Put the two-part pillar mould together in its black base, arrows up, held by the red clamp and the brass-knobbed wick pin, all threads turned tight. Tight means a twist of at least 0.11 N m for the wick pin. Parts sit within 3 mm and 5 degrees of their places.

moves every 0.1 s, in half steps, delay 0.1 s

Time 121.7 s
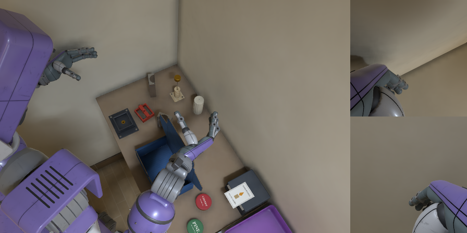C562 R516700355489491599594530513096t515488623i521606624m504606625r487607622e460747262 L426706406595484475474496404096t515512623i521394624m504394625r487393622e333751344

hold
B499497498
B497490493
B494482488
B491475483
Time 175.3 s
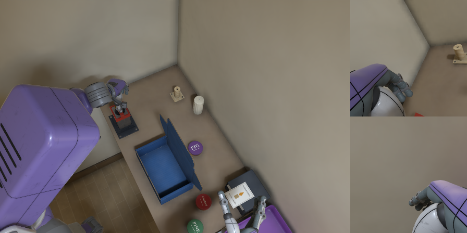C562 R543700296507491599595530496096t515488623i521606624m504606625r487607622e470747215 L448758403500600500479500402069t524499624i524415625m506415626r490460566e375738362

L484502521500482500500t492498500
L492502523500484500500t493495500
L500500523500484500500t496492500
Lt500491501
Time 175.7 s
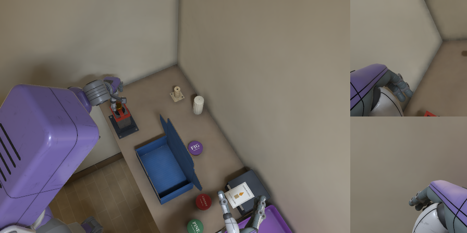C562 R542700296507491599595530496096t515488623i521606624m504606625r487607622e470747215 L444759407500600500491500400073t512503624i524415625m506415626r490460566e375738361

L504498507t504492501
Lt507492501
Lt508493501
Lt508495500
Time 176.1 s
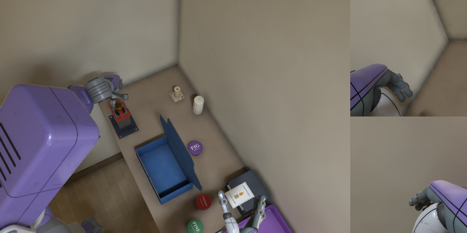C562 R542700296507491599595530496096t515488623i521606624m504606625r487607622e470747215 L444758409499600500495500400065t509495624i524415625m506415626r490460566e376738362

Lt509498500
Lt509500500
L505502497
Lt508503501
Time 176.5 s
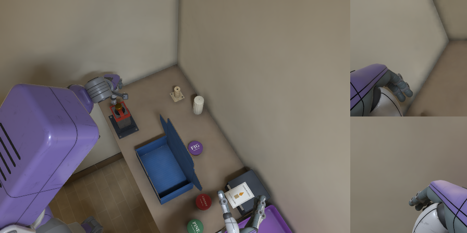C562 R542700296507491599595530496096t515488623i521606624m504606625r487607622e470747215 L444758409499600500495500400059t513489624i524415625m506415626r490460566e376738362

Lt508505501
Lt508506501
Lt508507500
L509502496t508508500
L513502497t508509500
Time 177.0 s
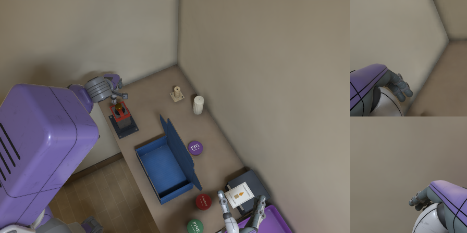C562 R542700296507491599595530496096t515488623i521606624m504606625r487607622e470747215 L444758409499600500495500400059t514488625i524415625m506415626r490460566e376737362

L517500498t509510500
L519500499t510510500
L522500495t511511500
L521500491t512512499
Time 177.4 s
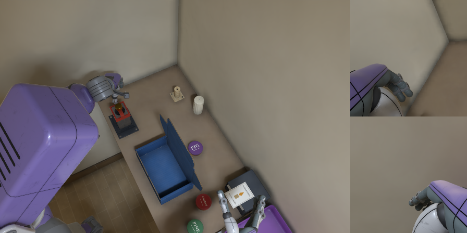C562 R542700296507491599595530496096t515488623i521606624m504606625r487607622e470747215 L445758410499600500495500400059t513489625i524415625m506415626r490460566e378737363

L518502486t509514499
L515502483t504516499
L512502485t499516499
L508502486t494513499
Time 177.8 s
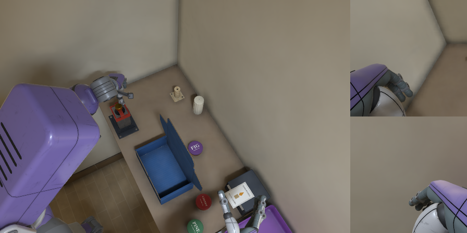C562 R543700296507491599595530496096t515488623i521606624m504606625r487607622e470747215 L449758409500600500496500400062t526492625i524415625m506415626r490460566e381738363

L504502486500500500500t492508499
L502502486t495503499
L500500485t493499499
L497500487t493496500
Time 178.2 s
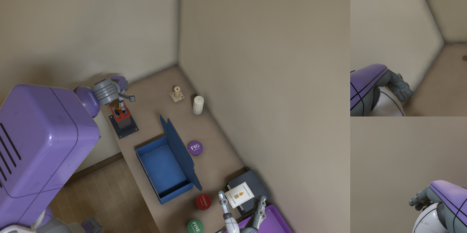C562 R543700296507491599595530496096t515488623i521606624m504606625r487607622e470747215 L450758406500600500496500400074t521504624i524415625m506415626r490460566e382738362

L497500489t493494500
L494500490t494494500
L492500492t494494500
L487500495t494494500
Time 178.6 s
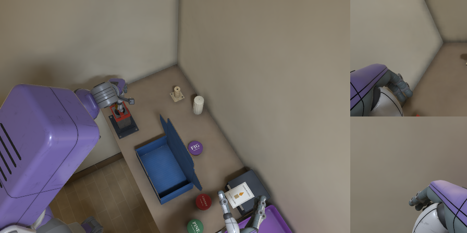C562 R543700296507491599595530496096t515488623i521606624m504606625r487607622e470747215 L450758404500600500496500400069t517499624i524415625m506415626r490460566e381739361

L486500496t494494500
L485500500t493494500
L484500504t493494500
L484500506t495493500
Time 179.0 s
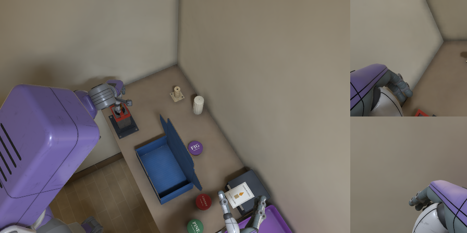C562 R543700296507491599595530496096t515488623i521606624m504606625r487607622e470747215 L448758403500600500496500400067t515497624i524415625m506415626r490460566e379739360

L487500509t496492500
L491500512t499492501
L493500513t501493501
L495500513t504494501
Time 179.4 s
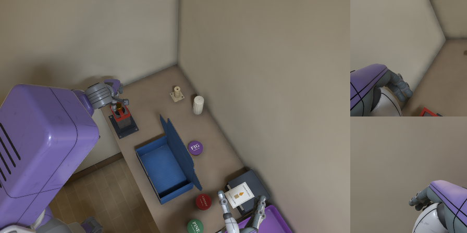C562 R542700296507491599595530496096t515488623i521606624m504606625r487607622e470747215 L445758404500600500496500400065t509494624i524415625m506415626r490460566e377739360

L498498514t505495501
L500498515t506495500e497492510
Lt507495500
L500500506t508495500
